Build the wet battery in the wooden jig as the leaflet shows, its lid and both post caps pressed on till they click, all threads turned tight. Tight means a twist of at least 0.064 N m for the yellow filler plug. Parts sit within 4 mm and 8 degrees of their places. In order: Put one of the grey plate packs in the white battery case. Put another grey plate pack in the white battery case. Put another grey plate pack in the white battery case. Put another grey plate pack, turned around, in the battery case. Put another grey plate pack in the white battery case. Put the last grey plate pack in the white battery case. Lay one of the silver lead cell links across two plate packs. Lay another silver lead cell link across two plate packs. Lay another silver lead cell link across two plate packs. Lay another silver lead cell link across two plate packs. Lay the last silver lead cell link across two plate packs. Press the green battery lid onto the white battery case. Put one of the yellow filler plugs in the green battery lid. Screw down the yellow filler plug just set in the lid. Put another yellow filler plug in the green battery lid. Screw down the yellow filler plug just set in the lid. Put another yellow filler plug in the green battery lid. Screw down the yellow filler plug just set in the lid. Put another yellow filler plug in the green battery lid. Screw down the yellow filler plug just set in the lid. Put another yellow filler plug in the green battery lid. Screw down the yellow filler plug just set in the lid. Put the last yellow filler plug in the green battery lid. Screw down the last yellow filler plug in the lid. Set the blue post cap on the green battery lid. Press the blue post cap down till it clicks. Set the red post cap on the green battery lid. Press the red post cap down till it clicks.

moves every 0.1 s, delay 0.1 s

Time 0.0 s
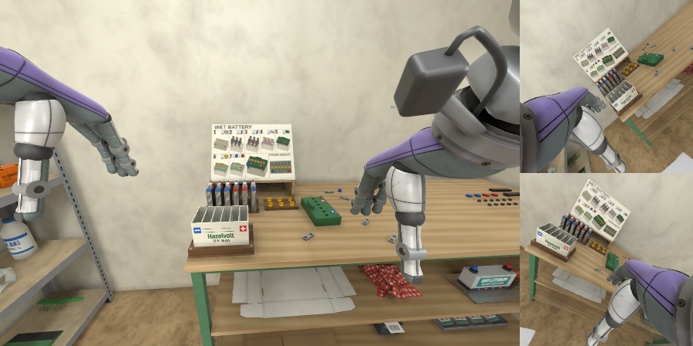C519 R539536298500600500509500600096t515488623i521606624m504606625r487607622e608509256 L449521301500600500491500400096t515512623i521394624m504394625r487393622e388496236 E505519

hold
Rm500498500
Ri498500500m500481499r500489501
Ri496500500m500456485r500458494
Ri495500500m502444462r502436467
Rm502458456r503448447
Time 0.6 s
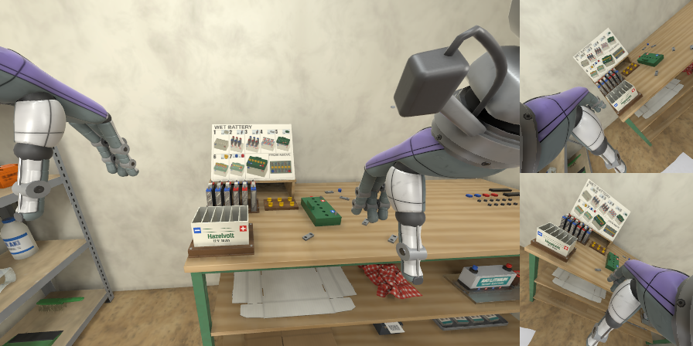C519 R539536298500600500509500600086t515488623i518605624m504573618r487578620e608509256 L449521301500600500491500400096t515512623i521394624m504394625r487393622e388496236 E505519

Ri498500500m502482468r502477457
Rm501496486r501496478
Rm500499494r500499493
Rm500500496r500500495
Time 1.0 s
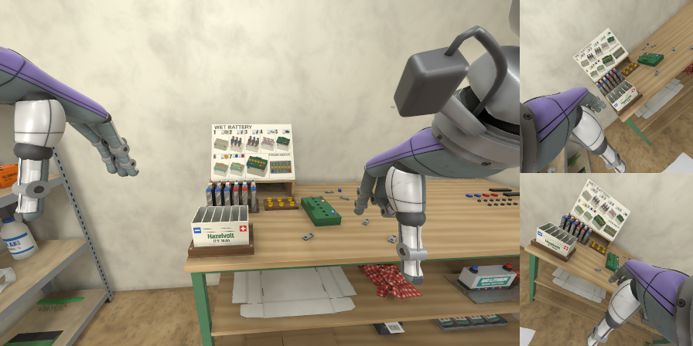C519 R539536298500600500509500600072t515488623i516605624m506544578r490540571e608509256 L449521301500600500491500400096t515512623i521394624m504394625r487393622e388496236 E505519

R500497500m500500497r500501496e499501503 L500497500
R500491499e498503509 L500491499e502488493
R500484499501500500500e497500511 L500484499501500500500e504478489
R500477499e495494511 L500476499e504472488
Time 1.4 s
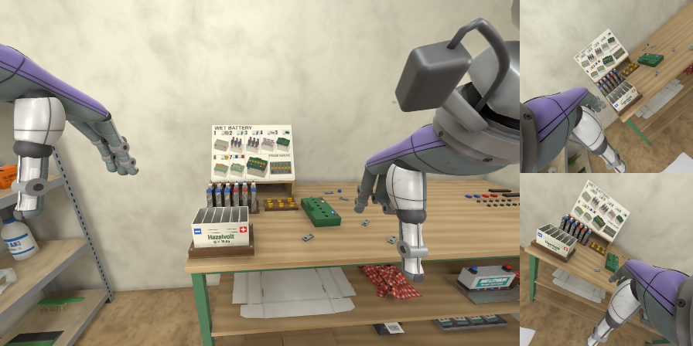C519 R540536298500600500509500600072t515488623i516605624m506544575r490540566e608512258 L450520301500600500491500400096t515512623i521394624m504394625r487393622e388496235 E505519

R500472499e494489510 L500472499e505469490
R500472500e495486506 L500472499e505469491
R500478500e496485503 L500478499500500500500e503473492
R500480500e497484501 L500479499e502474492
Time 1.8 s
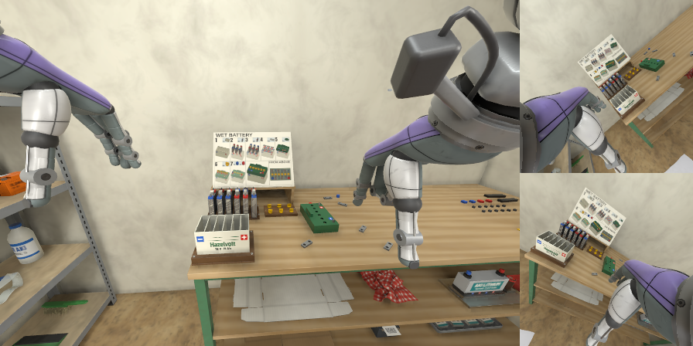C519 R540534301500600501509499600072t515488623i516605624m506544575r490540566e606517264 L450518304500600501491501400096t515512623i521394624m504394625r487393622e391493233 E505519

R499479500501500500500e497484500 L500479500e503473493
R500478500e497484499 L500479500e503473493
R500480499e498484498 L500480500e503473493
R500481500e497484497 L500481500e503472493
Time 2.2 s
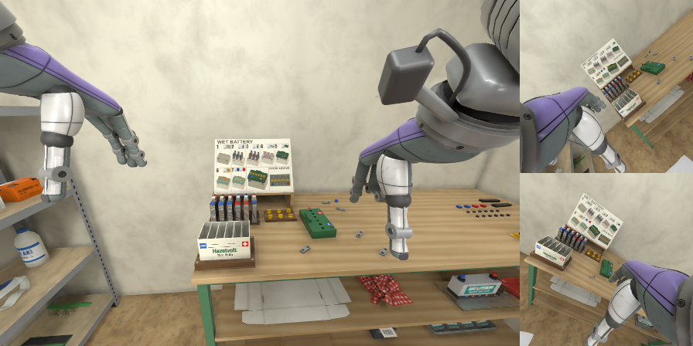C519 R540534304500600502509498600072t515488623i516605624m506544575r490540566e605521268 L450519307500600501491501400096t515512623i521394624m504394625r487393622e393492234 E505519

R500485501499500500500e498486497 L500484501e503472494
R500492502e499491496 L500491503e503474496
R500499503499500500500e499499499 L500499504499500500500e502484499
L500503502
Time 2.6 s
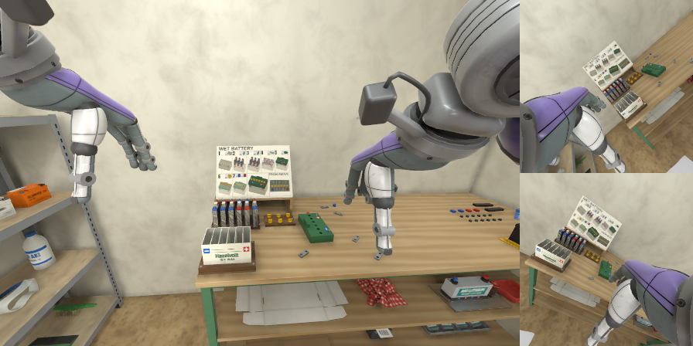C519 R540539310500600501509499600072t515488623i516605624m506544575r490540566e605525272 L451523313500600501491501400096t515512623i521394624m504394625r487393622e394490236 E505519

hold
R500497499
hold
Rt500503501i500498501
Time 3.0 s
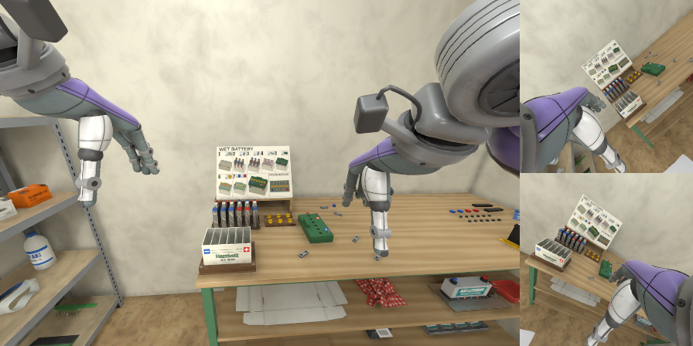C519 R541540310500600500509500600072t515488623i516605624m506544575r490540566e605526272 L451524313500600500491500400096t515512623i521394624m504394625r487393622e395489237 E505519

Rt500508501i500492501 L498502500
Rt500511501i500489501 L495507499
Rt500512501i500488501 L489514497
Rt500512500i500487500 L483522496
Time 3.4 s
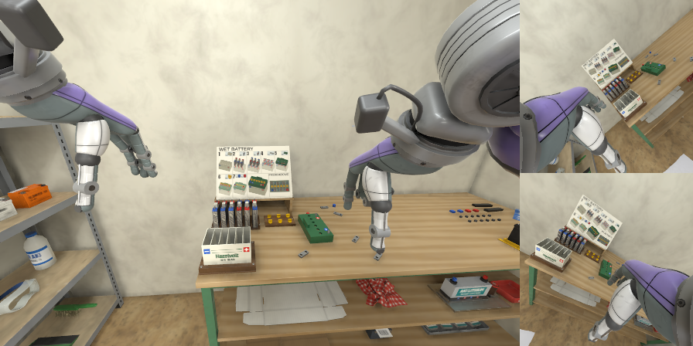C519 R541540310500600500509500600058t515497624i516596625m506544575r490540566e605526272 L449527313500600500491500400096t515512623i521394624m504394625r487393622e393490236 E505519

Rt500512500i500487500 L476530495
Rt500511500i500488500 L472536495
Rt500512500i500488500 L469540494
Rt500510500i500488500 L470539494
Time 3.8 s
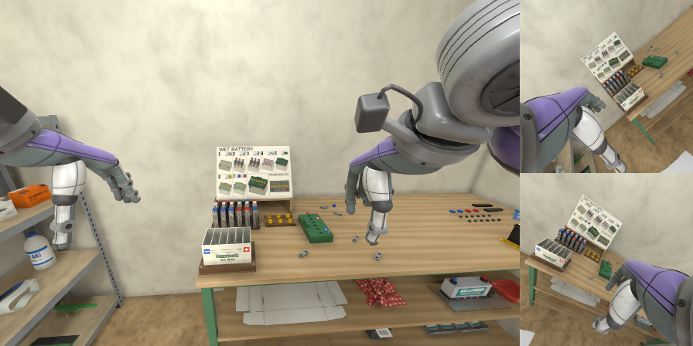C519 R541540310500600500509500600036t515511625i516580625m506544575r490540566e605526272 L438540311500600500491501400096t515512623i521394624m504394625r487393622e384503235 E505519

Rt500509500i500488500 L479528495
Rt500509500i500495500 L487518497e490560518
Rt500510500i499495500 L490513498e498574534
Rt500502499i500495499m500500499 L491513498e506570535
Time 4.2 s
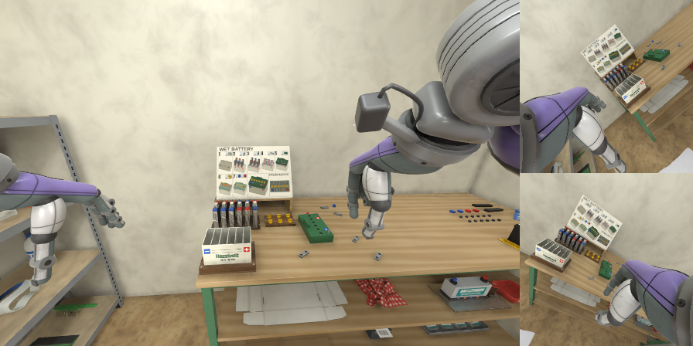C519 R541540310500600500509500600019t515523625i516569626m506544575r490540566e605525272 L430551309501600501491501400096t515512623i521394624m504394625r487393622e375531239 E505519

Rt501511497i502484496m500500497r500500498 L490513498
Rt500501500i500499500m500499500r500499500 L489514497
Rt500509498i500494498m500500499r500500499 L483521495e508540496
Rt499497501i498507502m500500502r500500501 L475532495e509546482
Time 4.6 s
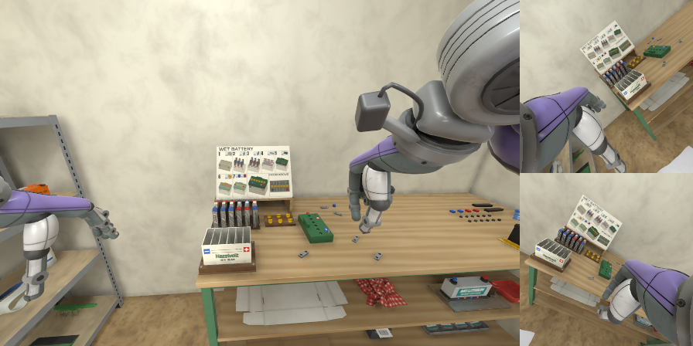C519 R541540310500600500509500600007t516530624i516560624m506543573r490540565e605526272 L426557309501600501491501400096t515512623i521394624m504394625r487393622e378556249 E505519

Rt499498501 L470540494e509545469
Rm500500501 L469541493e508535461
L473534494e507523462
L477529495e508519470
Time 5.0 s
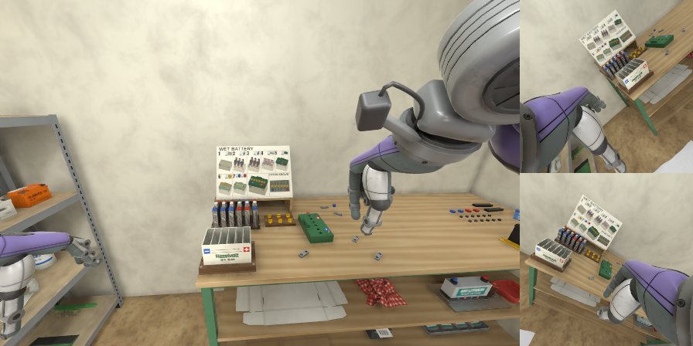C519 R541539310500600500509500600011t515528624i515565625m506544574r490540566e605525272 L414573306501600500491500400096t515512623i521394624m504394625r487393622e382574237 E505519

L484521497
L491513498
L496505499
hold
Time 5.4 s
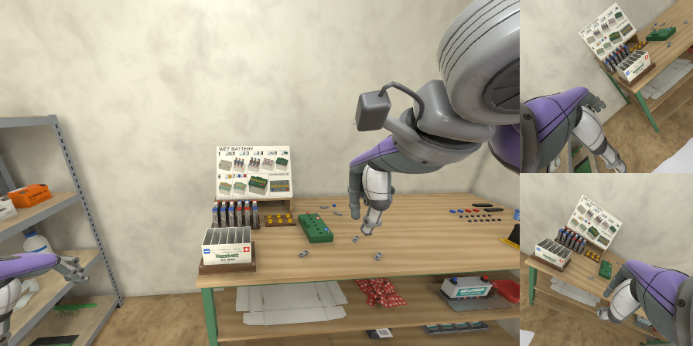C519 R541540310500600500509500600011t515528625i515565625m506544574r490540566e605525272 L408581305500600500491500400096t515512623i521394624m504394625r487393622e385581228 E505519

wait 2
R499501500
R497502500499500502500
R492503500498500506500
R487505500496501509500e500503501
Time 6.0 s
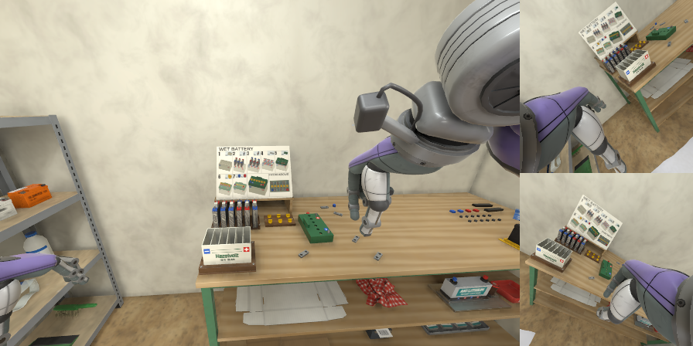C519 R540540310499600500509500600011t515528625i515565625m506544574r490540566e604526272 L408581305500600500491500400096t515512623i521394624m504394625r487393622e386581228 E505519

R483508500495502512500e500504501
R478509499493503516500e500505501
R473510498491504519500e500507502
R469509496489506523500e499508502
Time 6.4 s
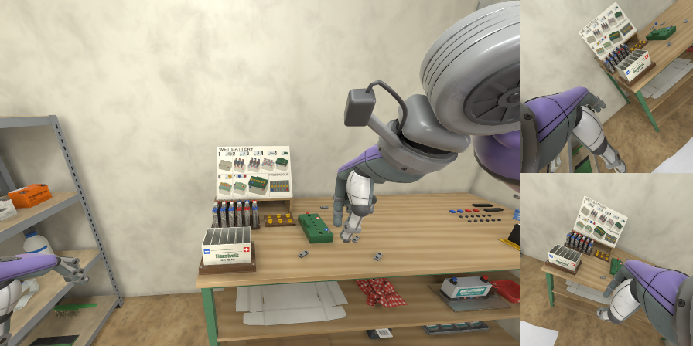C519 R532543310481598493511509599011t515528625i515565625m506544574r490540566e604528273 L408582305500600500491500400096t515512623i521394624m504394625r487393622e386581228 E505519

R466508495485507526500e499512503
R464505494482509528500e499512503
R462502494479511530500e499512503
R460498494474514533500e500514502
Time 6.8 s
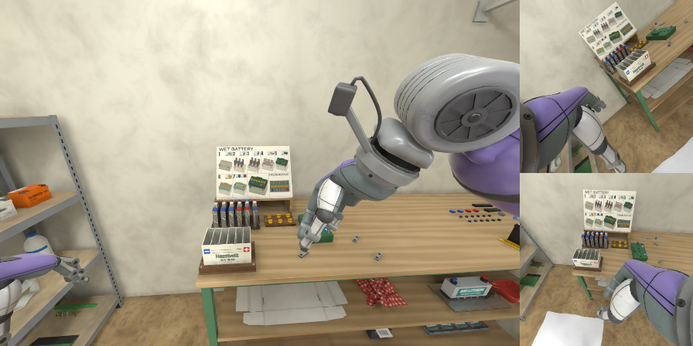C519 R516546307446581478513534593011t515528625i515565625m506544574r490540566e604532274 L408582305500600500491500400096t515512623i521394624m504394625r487393622e386581228 E505519

R461493496469516534500e500516502
R463487499464518535500e499517502
R468484503460520536500e498520502
R472480509454522536500e499520501
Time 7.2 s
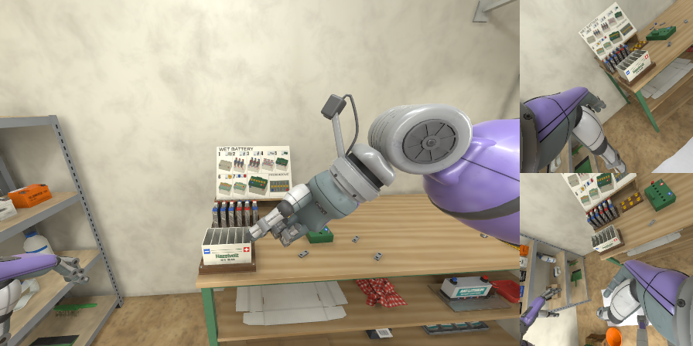C519 R498541305410532469505575566011t515528625i515565625m506544574r490540566e603538276 L408581305500600500491500400096t515512623i521394624m504394625r487393622e386581228 E505519

R478479518449522536500e499520501
R485479526446521536500e498519500
R492484533442521536500e498520500
R497488539440520536500e497518501
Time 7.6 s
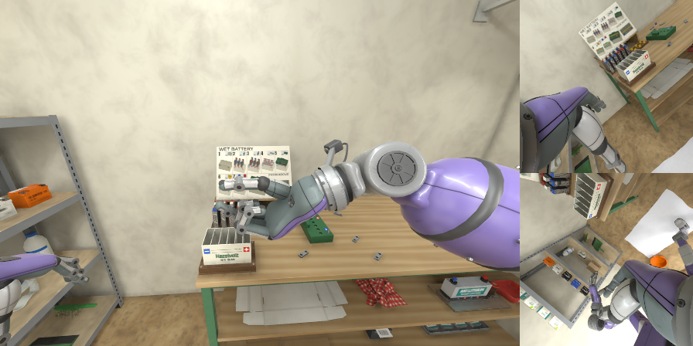C519 R488530313405468502468595502011t515528625i515565625m506544574r490540566e602546276 L408581305500600500491500400096t515512623i521394624m504394625r487393622e386581228 E505519

R501495543440518535500
R503499544440516536500
R502505542442514535500
R501511539444513535500
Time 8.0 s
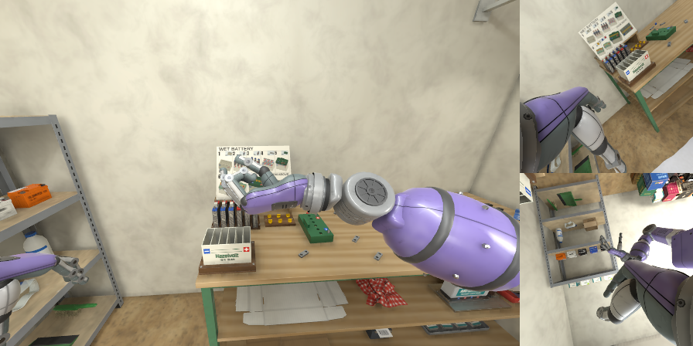C519 R489526333438455564422540452011t515528625i515565625m506544574r490540566e600553277 L408581305500600500491500400096t515512623i521394624m504394625r487393622e385581228 E505519

R499515535447513534500e486502510
R497519529451512532500e485497511
R496521525455513532500e483493513
R497525523457515531500e482491514
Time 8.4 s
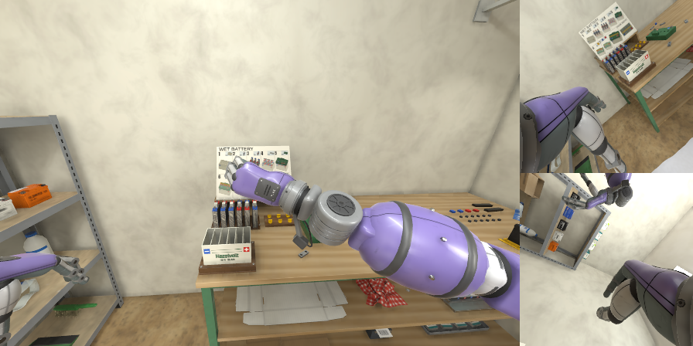C519 R490534350467497594414460468011t515528625i515565625m506544574r490540566e594554282 L408581305500600500491500400096t515512623i521394624m504394625r487393622e386581228 E505519

R500528521459517529500e481488514
R505530520461521526500e481485514
R511533520462525524500e480483513
R516532518465526519500e481482511
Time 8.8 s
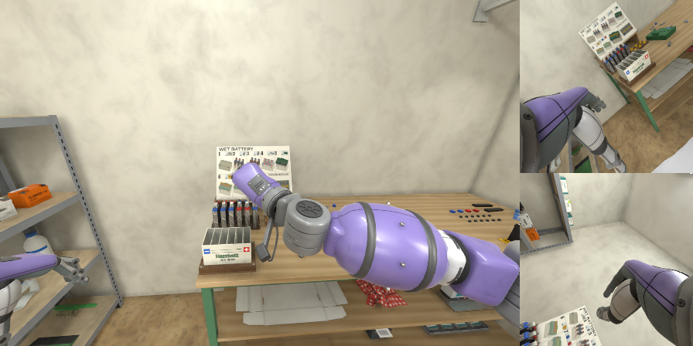C519 R491548360481545588441424526011t515528625i515565625m506544574r490540566e586550288 L408581305500600500491500400096t515512623i521394624m504394625r487393622e385581228 E505519

R519528514468526515500e483480509
R520525509472524510500e485482508
R519520504475522507500e486482506
R516516499477519506500e488484505
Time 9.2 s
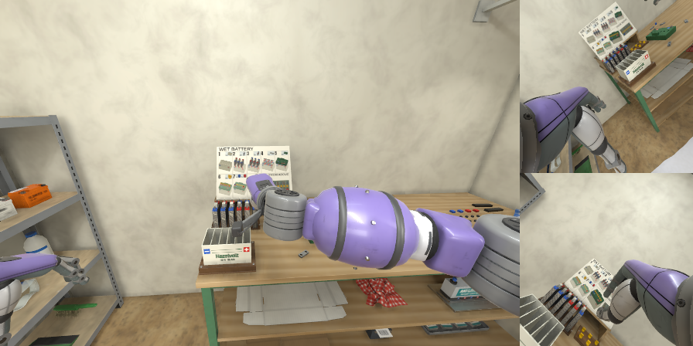C519 R499562365495578562478439576011t515528625i515565625m506544574r490540566e579542292 L408581305500600500491500400096t515512623i521394624m504394625r487393622e386581228 E505519

R514512495478517505500e489484504
R511512492480514503500e490487503
R509507491482512502500e491487502
R507506489484511502500e492489502
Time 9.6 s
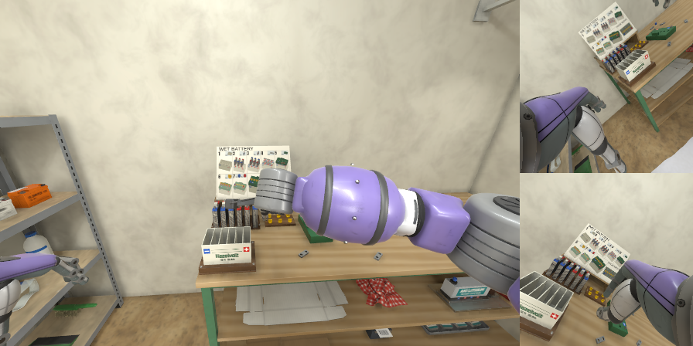C519 R505569362501594534504466594011t515528625i515565625m506544574r490540566e575536293 L408581305500600500491500400096t515512623i521394624m504394625r487393622e385581228 E505519

R506505488485510502500e492491502
R504502489487509502500e493491501
R502501490489507502500e494492501
R502501490490505501500e495494501
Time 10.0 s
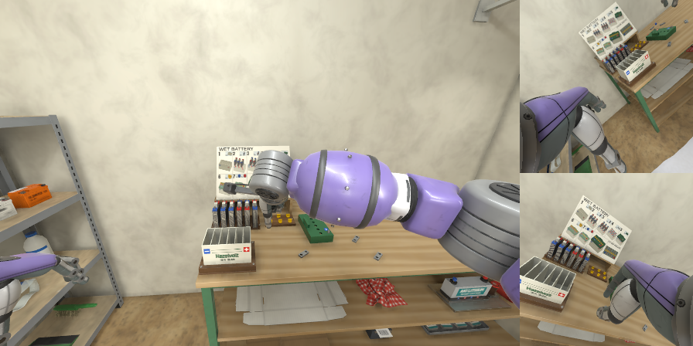C519 R508571357501599513519487597011t515528625i515565625m506544574r490540566e572532294 L408581305500600500491500400096t515512623i521394624m504394625r487393622e386581228 E505519

R502500492492504500500e497495500
R501499495495503500500e497496500
R500500497497502500500e498498500
hold
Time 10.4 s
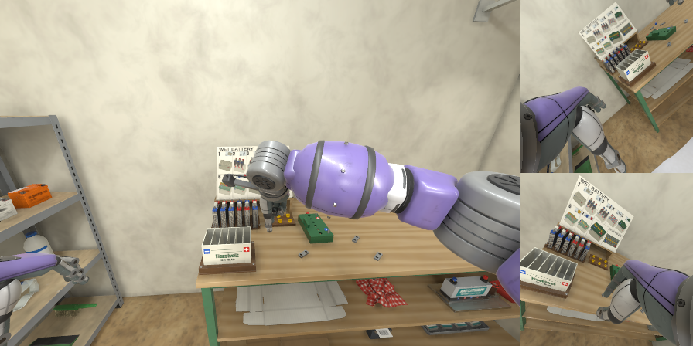C519 R509571353500600501526499597011t515528625i515565625m506544574r490540566e570530294 L408581305500600500491500400096t515512623i521394624m504394625r487393622e386581228 E505519

hold
hold
B501500501
B508500505
R500501500 B519501511
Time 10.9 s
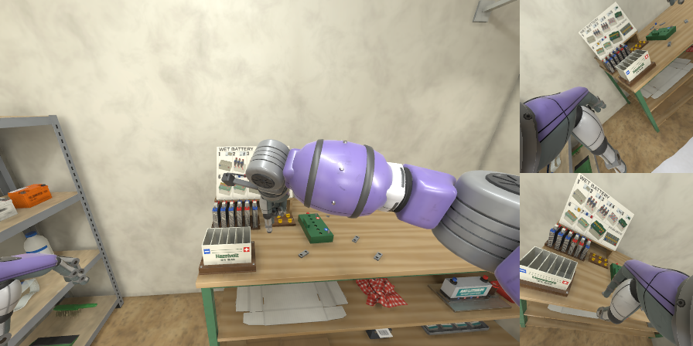C519 R509571352500600500526500597011t515528625i515565625m506544574r490540566e570530294 L408581305500600500491500400096t515512623i521394624m504394625r487393622e386581228 E505519

B531502518
B541502525
B550503531
R500500501 B558504535
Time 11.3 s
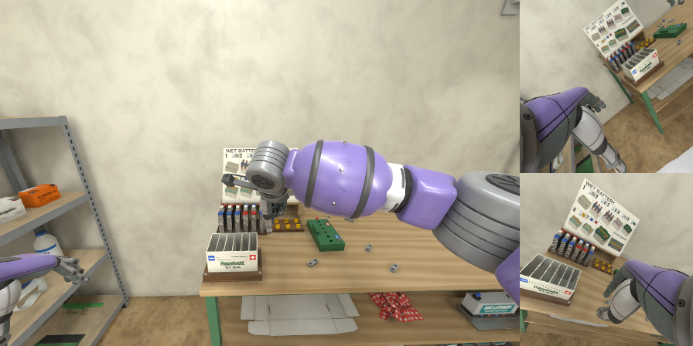C519 R509571352500600500526500597011t515528625i515565625m506544574r490540566e570530294 L408581305500600501491501400096t515512623i521394624m504394625r487393622e386582228 E505519

B563504538
L499501502 B566504541
B566505541
B564505539
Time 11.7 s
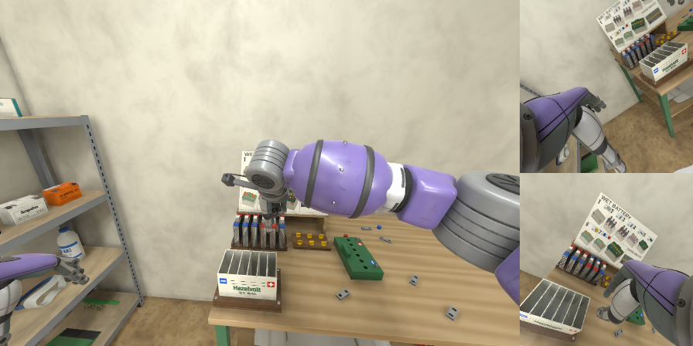C519 R508571352500600500526500597011t515528625i515565625m506544574r490540566e570530294 L408581305500600500491500400096t515512623i521394624m504394625r487393622e386582228 E505519

B561504538
B554504534
B546503529
B539502524
